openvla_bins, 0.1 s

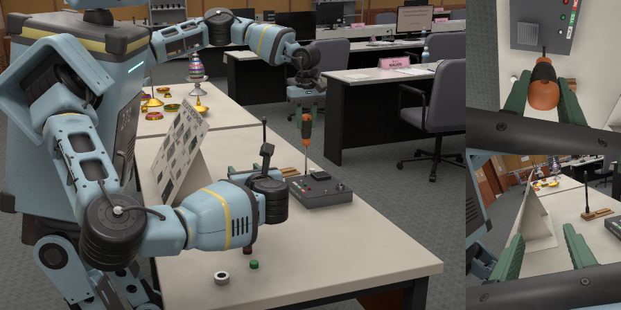R 26 35 1080, -23 -26 94, 97 -11 20, 50. L 230 -97 1444, 5 94 34, -98 10 -14, 32. Base. Camera 608, -4 -94 -33

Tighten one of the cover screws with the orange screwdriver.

128 128 128 128 128 128 117 128 129 128 130 155 137 2 128 128 128
